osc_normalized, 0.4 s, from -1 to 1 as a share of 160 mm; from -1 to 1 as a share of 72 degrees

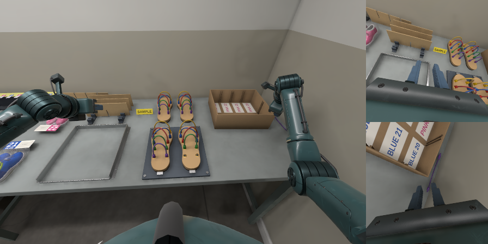R 609 -484 144, 34 -44 -83, 52 -65 55, 23. L 591 306 217, 80 -7 -60, -5 -100 5, 31. Base. Camera 113 -6 540, 75 -5 -66, -7 -100 0

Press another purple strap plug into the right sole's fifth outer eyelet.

[-0.139, -0.454, -0.334, 0.209, -0.109, -0.365, 0.58, 0.000, 0.000, 0.000, 0.000, 0.000, 0.000, 0.45, 0.000, 0.000, 0.000]
